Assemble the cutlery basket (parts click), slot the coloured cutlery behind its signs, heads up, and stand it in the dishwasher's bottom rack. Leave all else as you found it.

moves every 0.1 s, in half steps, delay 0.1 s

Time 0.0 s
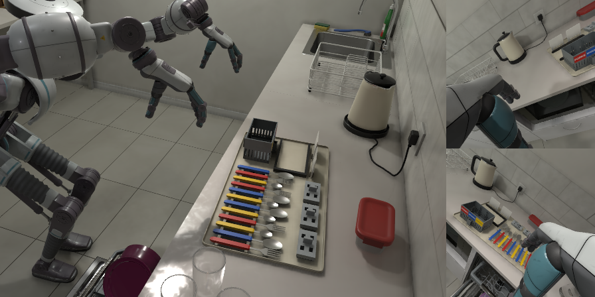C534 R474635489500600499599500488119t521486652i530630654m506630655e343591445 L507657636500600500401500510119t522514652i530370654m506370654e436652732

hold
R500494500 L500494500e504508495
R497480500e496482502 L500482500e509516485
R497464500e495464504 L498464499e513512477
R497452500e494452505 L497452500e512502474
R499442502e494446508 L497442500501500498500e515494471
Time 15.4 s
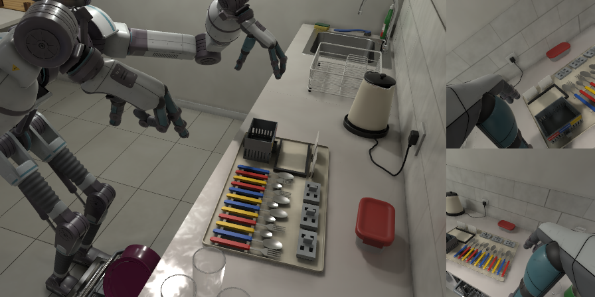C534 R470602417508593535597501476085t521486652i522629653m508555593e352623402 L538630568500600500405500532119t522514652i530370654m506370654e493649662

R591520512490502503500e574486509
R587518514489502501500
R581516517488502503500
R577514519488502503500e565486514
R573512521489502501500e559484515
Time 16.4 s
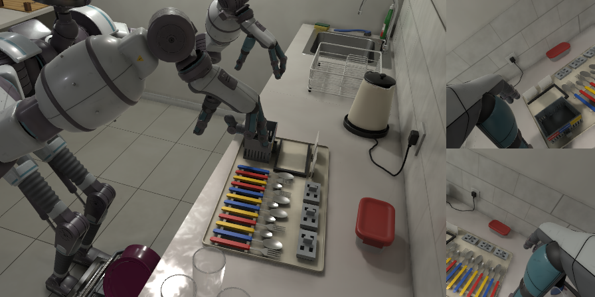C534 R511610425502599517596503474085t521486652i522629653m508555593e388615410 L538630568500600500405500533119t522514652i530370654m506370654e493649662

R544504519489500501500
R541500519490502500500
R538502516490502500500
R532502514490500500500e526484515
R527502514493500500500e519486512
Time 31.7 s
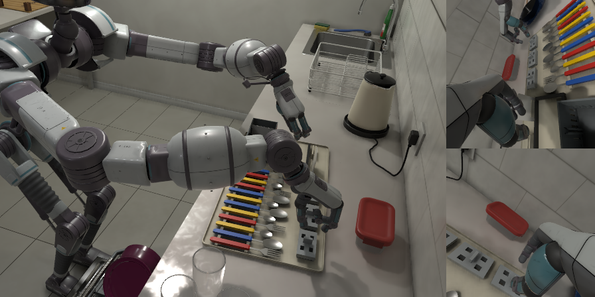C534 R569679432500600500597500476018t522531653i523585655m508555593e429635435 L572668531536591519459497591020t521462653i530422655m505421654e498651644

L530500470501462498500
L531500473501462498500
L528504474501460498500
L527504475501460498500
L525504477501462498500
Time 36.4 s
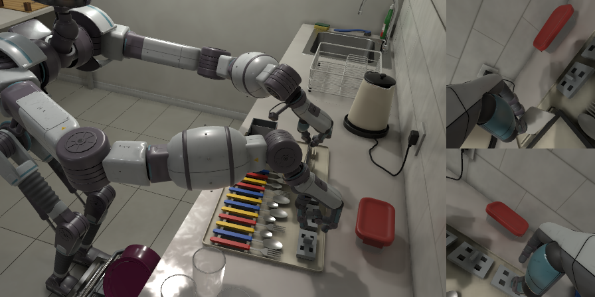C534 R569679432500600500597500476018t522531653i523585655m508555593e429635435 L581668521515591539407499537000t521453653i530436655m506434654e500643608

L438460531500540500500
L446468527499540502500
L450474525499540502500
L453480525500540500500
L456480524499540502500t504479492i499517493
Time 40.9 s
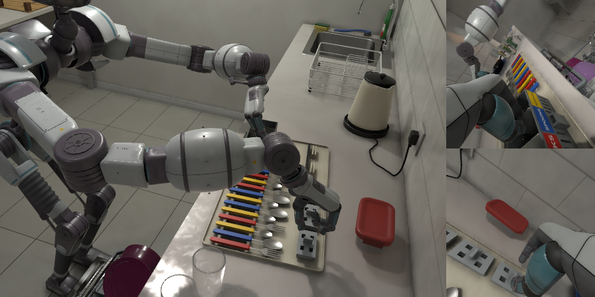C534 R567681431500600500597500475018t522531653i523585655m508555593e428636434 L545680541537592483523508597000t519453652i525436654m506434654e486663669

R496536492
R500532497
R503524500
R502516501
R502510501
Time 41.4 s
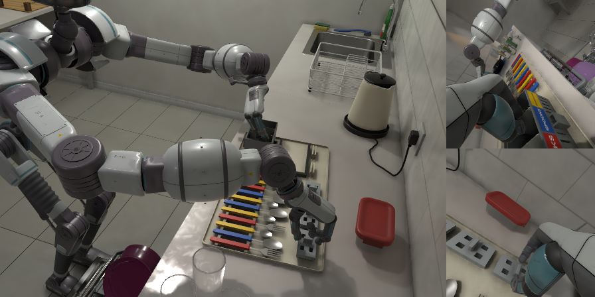C534 R566688430500600501597500474018t522531653i523585655m508555593e427640433 L545680541537592483523508597000t519453652i525436654m506434654e486663669

hold
R503502500i500499500
Rt500504500i501496500
Rt500505500i501495500
Ri501495500
Rt499504500i500495500
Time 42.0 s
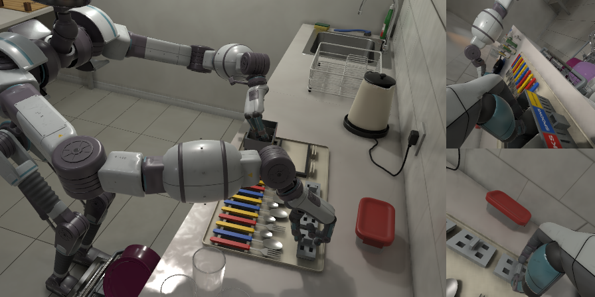C534 R566689430500600501597500474014t522534653i523582655m508555593e427641433 L545680541537592483523508597000t519453652i525436654m506434654e486663669

Rt499504500i500495500
Rt500504500i500495500 Lt508479493i503519492
Rt500501499i500498499
Rt501506498i501493498m500500498
Rt501511497i502488496m500499496 Li498516493
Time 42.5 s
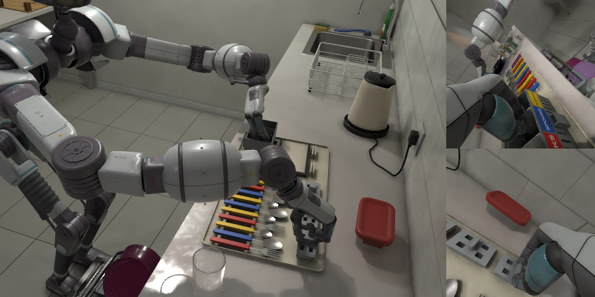C534 R566689430500600501597500474009t521537653i523578655m508555593e427641433 L545679541537591483523508597000t521453653i531437655m506434654e486663669

Rt501514496i502487496
Ri502487496m500500496
Rm500500496
Rt502513497m500500496
Rm500500496
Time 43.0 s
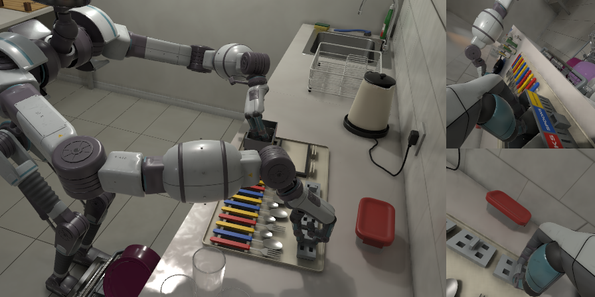C534 R566689430500600501597500474007t521538653i524577655m509554588e427641433 L545679541537591483523508597000t521453653i530437655m506434654e486663669

hold
Rm500500496
R503502500
Rm500500496
hold
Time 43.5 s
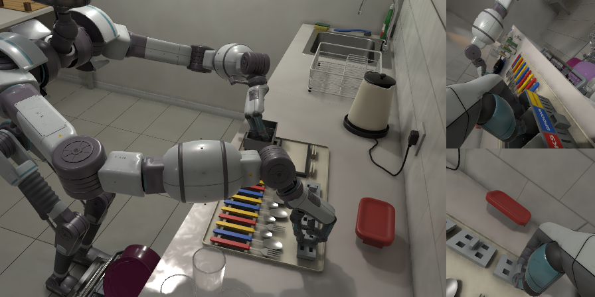C534 R566689430500600501597500474007t521538653i524577655m509554582e427641433 L545679541537591483523508597000t521453653i530437655m506434654e486663669

R503502500
Rm500501498
hold
Lt504486495i499511495m500503498
Lt501497499i500503499m500501500
Lt500501500i500499500m500499500
hold
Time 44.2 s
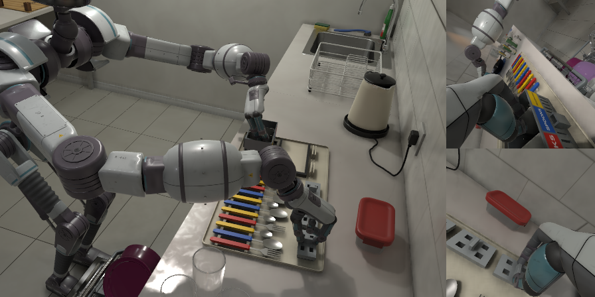C534 R566689430500600501597500474008t521538653i524577654m509555578e427641433 L545680541537592483523508597000t521454653i530436655m505434654e486663669

Lt501501500i500499500m500499500
Lm500499500
R500502500 Lt501503500i500497500m500496500
Lt500507500i500489500m500493500
Li500489499
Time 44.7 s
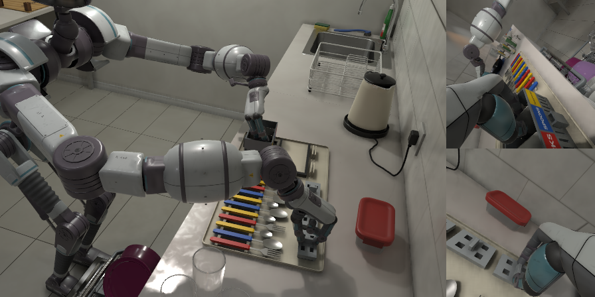C534 R567689430500600501597500474008t521538653i524577654m509555578e427641433 L545681541536592484523508597003t521456653i530434655m505432654e486664669

Lt500503500i500493499
R499496502 L500496500t500499501i500498500m500498501
R498478506500498500500 L500482500t500497500e503486502
R494456518500490500500 L500466500t500498500
R484434541497478500500 L499446502
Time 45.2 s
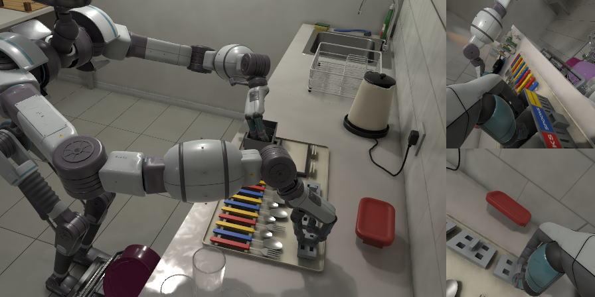C534 R567688430500600501597500474008t521538653i524577655m509555578e427640433 L545680541536592484523508597015t521460653i530424655m505425655e487663669

R475428562496468502500e490470487 L501442508499496502500t500502500i499498500m500497500
R475430579496462502500e490470490 L506450525498484506500t500505500i499495500m500494500
R476442587498460503500e495480496 L513470543498472509500
R480456598499460502500e508488503 L517482553497466510500i500497500
R484470606500462503500e513492510 L519488557496464512500
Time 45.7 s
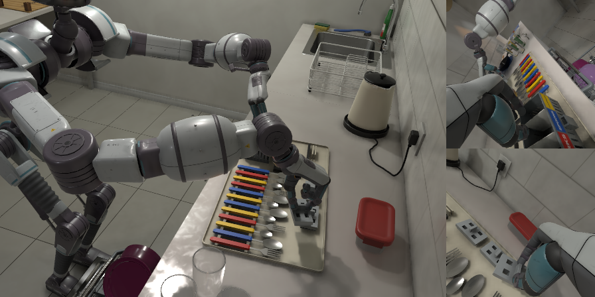C534 R561671446499600497600501502008t521538653i524577655m509555578e424634430 L546668545535593487512510599022t521463653i529420655m505420655e487657672

R487482611500464503500e516498515 L518490559496464512500
R489488613498464503500e520500520 L516490558497462510500
R489494613498464503500t503514496e525502524 L519488557497462510500
R489496615499466502500e529504528 L519486557497462510500
R489500613499466502500e532504530 L516488558497464510500
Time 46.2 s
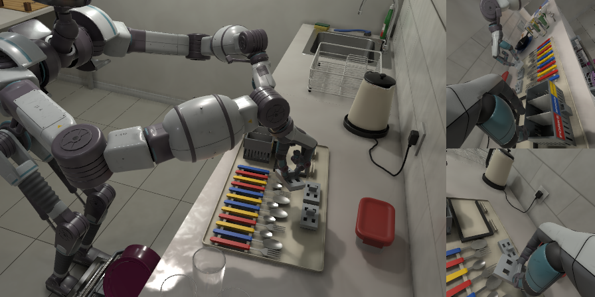C534 R558666475499600495594503534008t521538653i524577655m509555578e429633434 L551665561528596494478512597024t521464653i530419655m505419655e482654682

R490498611499466502500e534502534 L518486559497464510500
R487496611498466503500e538500539 L519488557497462510500
R489492613499464502500e540498543 L519486557497462510500
R487490611499464502500e539498545 L518488559497464510500
R486490610499464502500e541496549 L518490559497464510500
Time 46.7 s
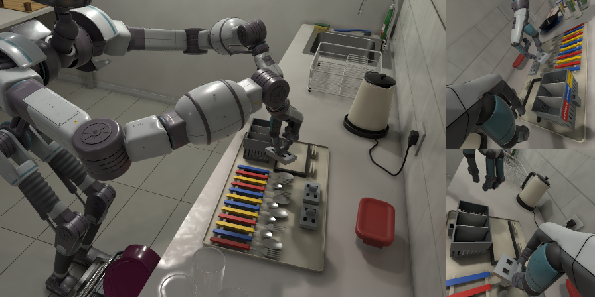C534 R555665504500600492578505562008t522538653i524577655m509555578e437633443 L555661576520598499446511583024t521464653i530419655m505419655e478650690

R486490613498464503500 L519490557497462510500
R487490611498464503500 L518488559497462510500
R487494611499464502500 L518488559497462510500
R487496611499464502500e538494562 L518488559497462510500
R489500610499464502500 L518488559499464512500
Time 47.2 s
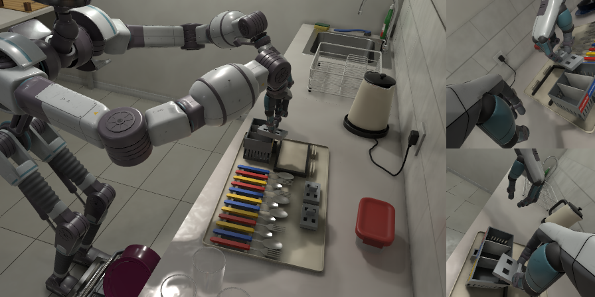C534 R552663534501599490554508584008t522538653i524577655m509555578e448633458 L559658592509600501420507559024t521464653i530419655m505419655e474647695

R491502604499468502500 L517488556499466512500e494482511
R493504585499476502500 L516488545498470509500
R495502556499484502500 L512492534498478506500
R496502525500492500500
L500498503
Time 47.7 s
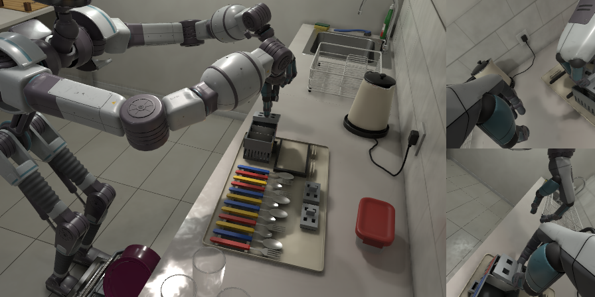C534 R550663558502599489531510595008t522538653i524577655m509555578e457632473 L563656605500600500406500534024t521464653i530419655m505419655e473644698

R500500497
hold
hold
hold
R499498502 L500500503
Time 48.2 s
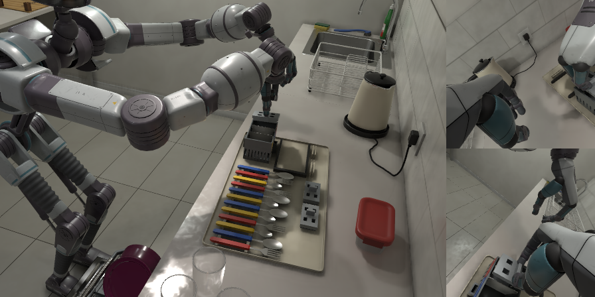C534 R550663558503599489530510595008t522538653i524577655m509555578e457632474 L563655605500600500406500534024t521464653i530419655m505419655e473644698

hold
hold
hold
R501504496502496501500
R499512494503492502500
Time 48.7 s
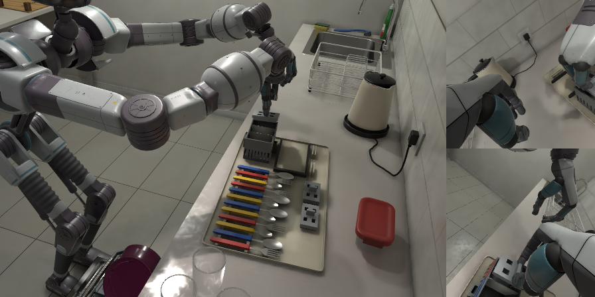C534 R550663558503599489530510595008t522538653i524577655m509555578e457632474 L563655606500600500406500534024t521464653i530419655m505419655e473644698

R499518494503494502500
R500520500
R500516503
R498510506 L500500500
R496504505
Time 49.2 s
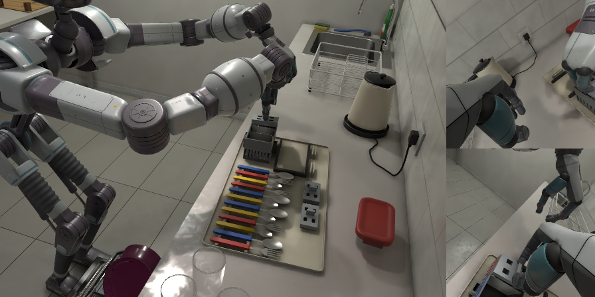C534 R549667558502600491526508596008t522538653i524577655m509555578e457636474 L563655606500600500406500534024t521464653i530419655m505419655e473644698

R496502505502500501500
R500502500506500502500
R501504496510500503500
R503506492510500503500
R502506494510500503500
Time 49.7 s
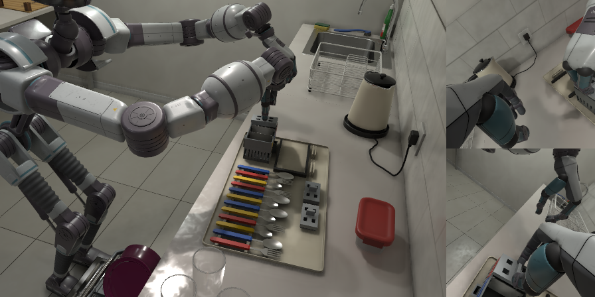C534 R549668558500600496526504596008t522538653i524577655m509555578e456638473 L563655606500600500406500534024t521464653i530419655m505419655e473644698

R504504495510500503500
R502504494
R501504498503500502500t501513496
R500504500
hold
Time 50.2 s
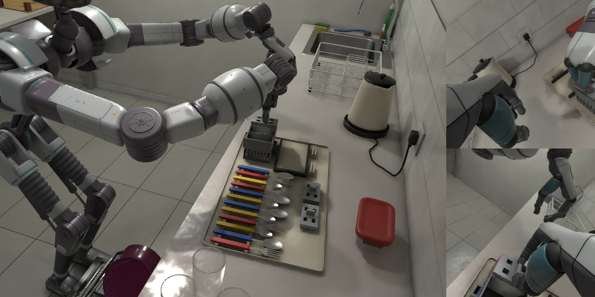C534 R550669558498600502526499596008t522538653i524577655m509555578e456641473 L563655606500600500406500534024t521464653i530419655m505419655e473644698

hold
R502506501
R502512501
R502524501e498508499
R503538500e495516496
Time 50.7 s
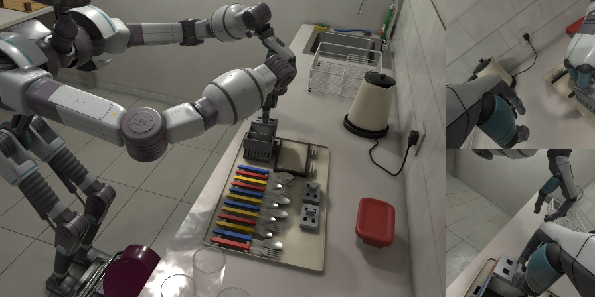C534 R549670558498600502526499596008t522538652i524577654m509555578e456642473 L563655606500600500406500534024t521464653i530419655m505419655e473644698

R503550500e495520496
R504558501
R504554501
R506546499
R506528499
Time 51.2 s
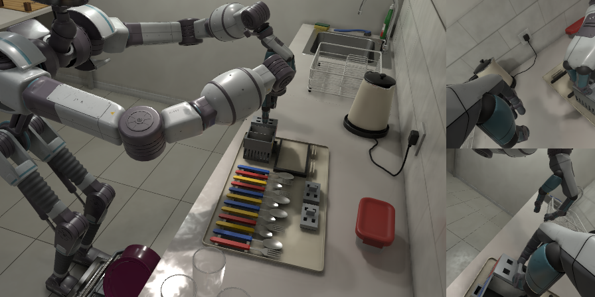C534 R549670558499600502527499596008t521538652i524576654m509555578e456641473 L562655606501600500406501534024t521464653i530419655m505419655e473644698

R506508499
R503498500
R503490500
hold
hold
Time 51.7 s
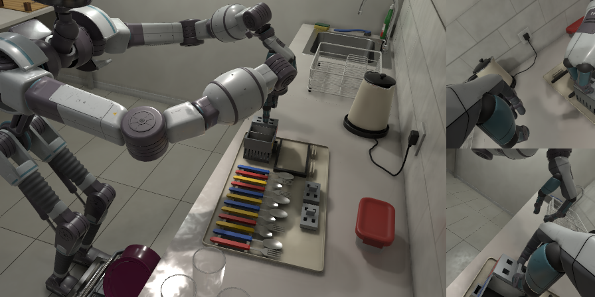C534 R550669558498600502526499596008t522538652i524577654m509555578e456641473 L564656606500600500406500534024t521464653i530419655m505419655e473644698

R499496502
hold
hold
hold
R500504500
R500508500t501510498i502490497
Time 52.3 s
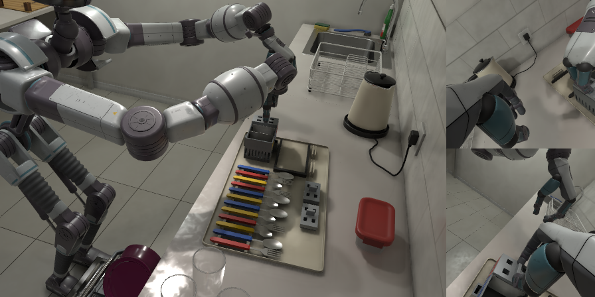C534 R550669558498600502526499596008t522538652i524577654m509555578e456641473 L563655606500600500406500534024t521464653i530419655m505419655e473644698

R498508499t500503499i500497499
Rt500499500i499500500
Rt500499500i500501500
Rt500498500
hold
R501498498t500498500i500500499
R502482497t501500500
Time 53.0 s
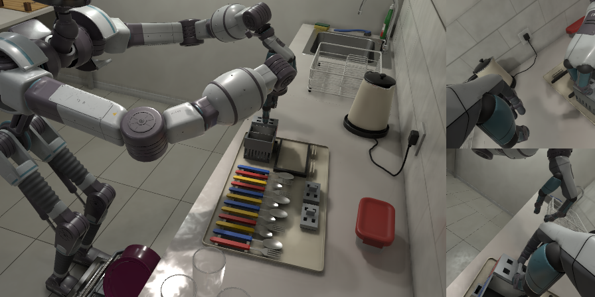C534 R550670558498600502526499597011t521536652i524579655m509555578e456641473 L563655606500600500406500534024t521464653i530419655m505419655e473644698

R505464491500502500500t501500500
R518452461498512499500t500498500i499502500e497466485
R533454427498520499500t500497500i499504500m500499503e488462470
R539468404500526500500t499496501i499505501m500499507
R536488394500530500500t500497501m500500507
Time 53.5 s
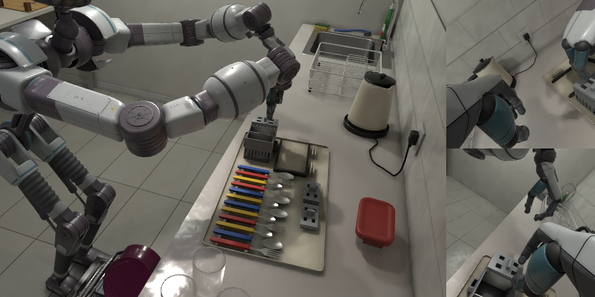C534 R554661550499600501533499594014t522534652i523582654m509555579e455635470 L563655606500600500406500534024t521464653i530419655m505419655e473644698

R533508389498532499500m500500508
R527518390498534499500m500500503e467506444
R520528392498536499500m500500503e465504440
R519530393498536499500m500500503
R518530398500538500500
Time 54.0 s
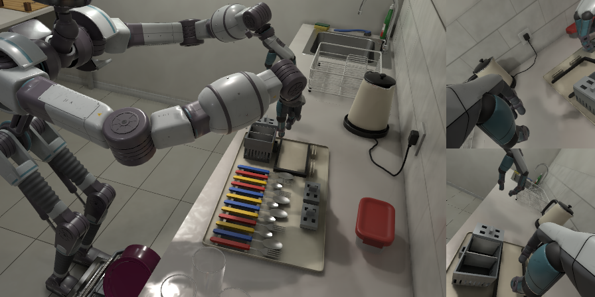C534 R561663522499600501560500580018t521531653i522585655m509554587e448635457 L563655606500600500406500534024t521464653i530419655m505419655e473644698

R519526403500540500500m500500503
R517522412498540499500m500500503
R517520419498540499500e476494466
R516516427498540499500
R518514428498540499500
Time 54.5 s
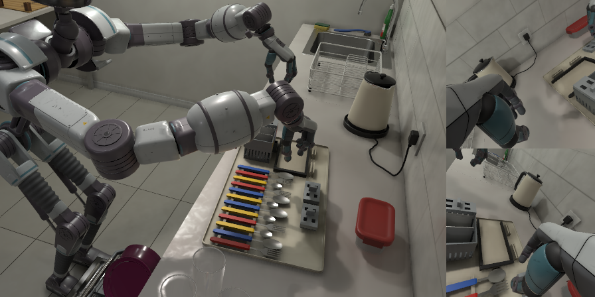C534 R566670497499600501584500554018t521531653i522585655m509554592e440636447 L563655606500600500406500534024t521464653i530419655m505419655e473644698

R515514431498540499500
R516514434498540499500
R514514435500540500500
R514514435500540500500
R513514437498540499500e495490491
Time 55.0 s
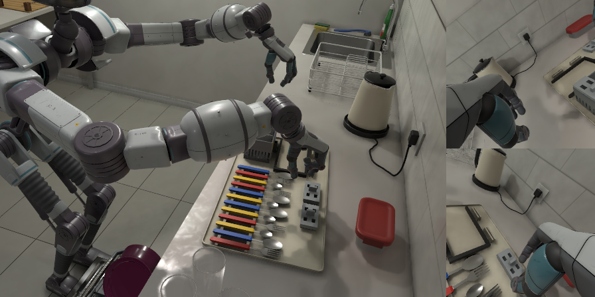C534 R570674478499600501598501520018t521531653i522585655m509554593e436636442 L563655606500600500406500534024t521464653i530419655m505419655e473644698

R514516440498540499500e495490494
R512516439498540499500
R511518440499538502500
R509516449499532502500
R508512466498522499500
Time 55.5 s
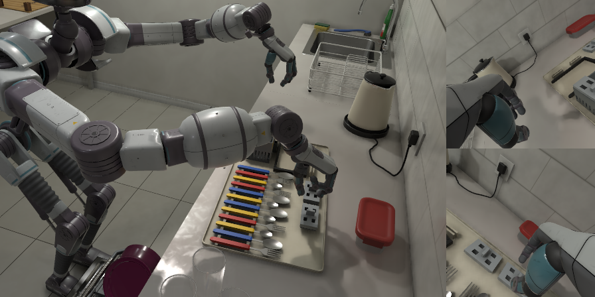C534 R573677462500600501599501484018t521531653i522585655m509554593e435634441 L563655606500600500406500534024t521464653i530419655m505419655e473644698

R503508482498512499500
hold
R500500500
hold
R500502500
R499514502
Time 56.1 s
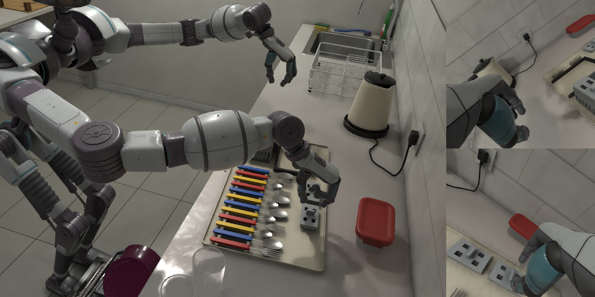C534 R574679457500600501596500473018t521531653i522585655m509554593e436635441 L563655606500600500406500534024t521464653i530419655m505419655e473644698

R497528500497500500500
R499536502
R500536500
R500530500e498508499
R500522500
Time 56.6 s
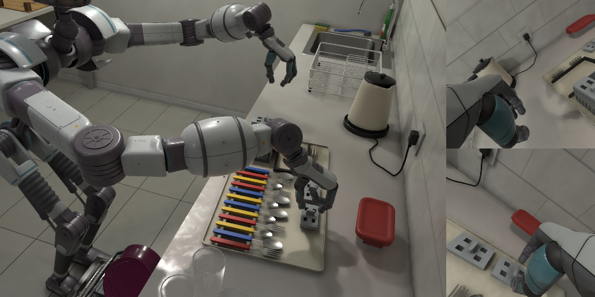C534 R573686457500600499596500473018t521531653i522585655m509554593e435638441 L563655606500600500406500534024t521464653i530419655m505419655e473644698

hold
hold
hold
Rt500504500i501496500
Rt500506500i501494500
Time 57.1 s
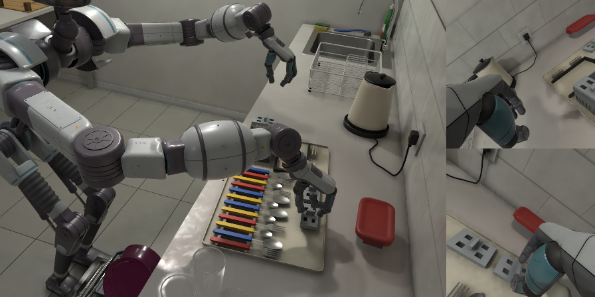C534 R573688457500600499596500473018t521531653i522585655m509554593e435638441 L563655606500600500406500534024t521464653i530419655m505419655e473644698

hold
Rt500505500i500495500
Rt500504500i500495500
Rt500500499i500499500
Rt500505498i501495498m500500499
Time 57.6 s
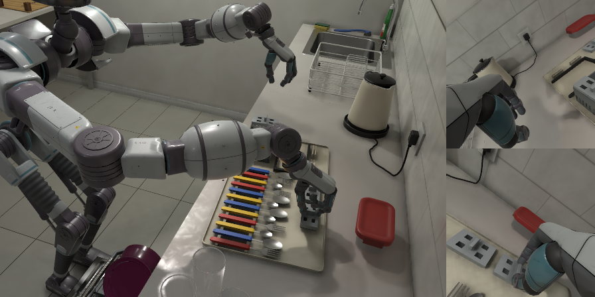C534 R573688457500600499596500473009t522537654i523579655m509554593e435638441 L563655606500600500406500534024t521464653i530419655m505419655e473644698

Rt501510497i502490497m500500496
Rt501514497i502486496
R500500500m500500496
Rm500500496
Rt502513496m500500496
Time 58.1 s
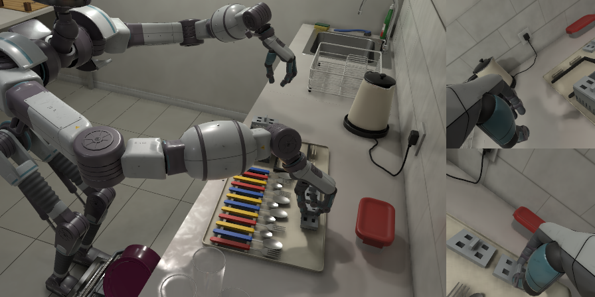C534 R573688457500600499596500473007t521538653i524577655m509554588e435638441 L563655606500600500406500534024t521464653i530419655m505419655e473644698

Rm500500496
Rm500500496
hold
R499490502500498500500m500500496 L500500500500492500500
R496472505500496500500 L500500500500480500500
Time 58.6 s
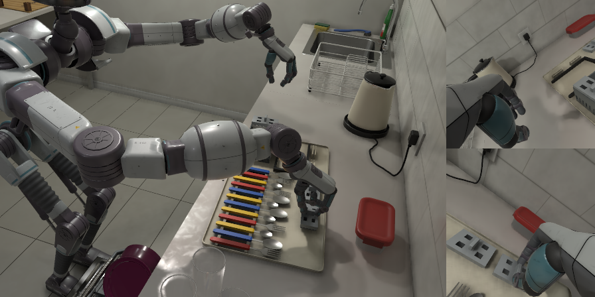C534 R573688457500600499596500473007t521538653i523577655m509554582e435638441 L563655606500600500406500533024t521464653i530419655m505419655e473644698

R489452514500486500500 L500500500500470500500
R477440530499474502500m500501498 L500500500500464500500
R470436542497464500500 L500498500500462500500
R470440552497462500500e485474483 L500498500502460501500
R471452561498460503500 L500500500503460500500
